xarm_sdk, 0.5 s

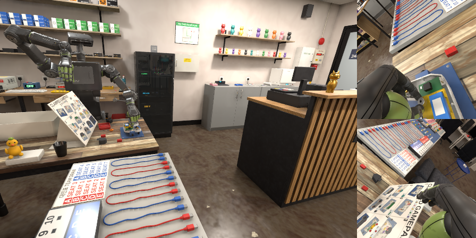R 424 -44 1107, 0 0 -100, 100 0 0, 96, tips 15 -12 123, 21 106 124, 4 106 125, -13 107 122, -28 104 102. L 597 311 805, -1 0 -100, -99 -13 1, 0, tips 12 -38 123, 16 -59 124, 7 -44 65, -10 -41 58, -22 -41 53. Base. Camera 1747 137 1244, -86 40 -32, 41 91 4
right.set_servo_cartesian([423.5, -44.0, 1107.0, -180.0, 0.1, 90.0])
right.set_gripper_position(850)
right.move_thumb(15.0, -12.0, 123.1)
right.move_index(21.1, 105.6, 124.2)
right.move_middle(4.0, 106.3, 125.3)
right.move_ring(-12.5, 106.7, 121.6)
right.move_little(-28.1, 104.4, 102.2)
left.set_servo_cartesian([596.5, 310.5, 804.8, 179.4, 0.0, -82.3])
left.set_gripper_position(0)
left.move_thumb(12.1, -37.5, 123.3)
left.move_index(16.4, -58.6, 124.1)
left.move_middle(6.8, -43.8, 65.5)
left.move_ring(-9.9, -41.1, 57.8)
left.move_little(-21.6, -40.6, 52.7)
base.move(0.0, 0.0, 0.0)

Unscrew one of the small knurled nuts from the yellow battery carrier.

right.set_servo_cartesian([424.3, -44.7, 1106.3, -179.9, 0.1, 90.0])
left.set_servo_cartesian([594.9, 310.6, 805.9, 179.9, 0.2, -62.3])
left.set_gripper_position(31)
left.move_thumb(12.0, -33.9, 123.5)
left.move_index(16.2, -62.1, 124.2)
left.move_middle(6.8, -43.8, 66.2)
left.move_ring(-10.0, -41.2, 58.4)
left.move_little(-21.1, -40.4, 52.7)
